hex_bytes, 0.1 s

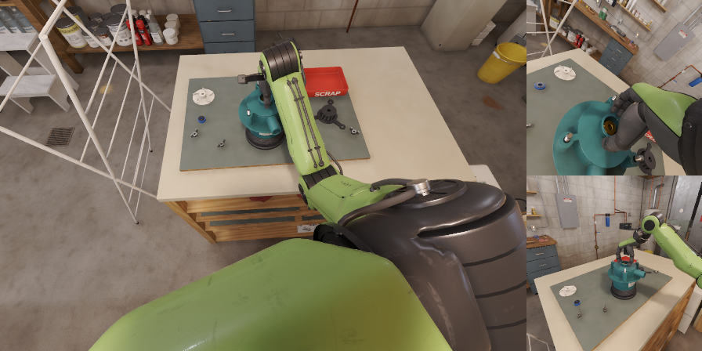R 7 499 527, 0 100 4, -11 -4 99, 50, tips 15 14 124, 23 79 126, 6 79 125, -10 40 66. Base. Head -24 63. Camera 695, 0 89 45, 100 0 0

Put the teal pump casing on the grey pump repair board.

8008008008008008008F680080F8008007E98008007E9800800800800800800800800800
